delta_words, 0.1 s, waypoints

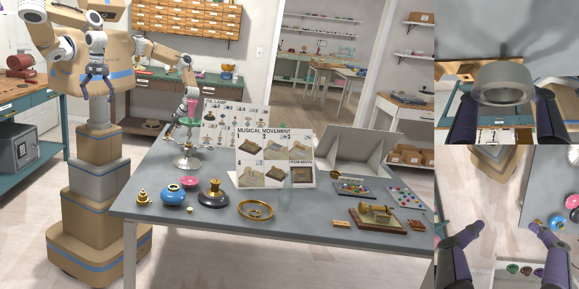R -461 376 1370, 0 100 0, 100 0 3, 77, tips 0 -47 146, 0 47 147. L -240 719 1993, -50 86 3, -6 0 -100, 13, tips 0 15 146, 0 -15 147. Base. Camera 766, 4 36 93, 99 -10 0

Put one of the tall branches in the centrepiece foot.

R away 1 tipaway 0 open 1t500500500i500500500 L up 1 tipaway 0 close 13t500498500i500502500 B500500500
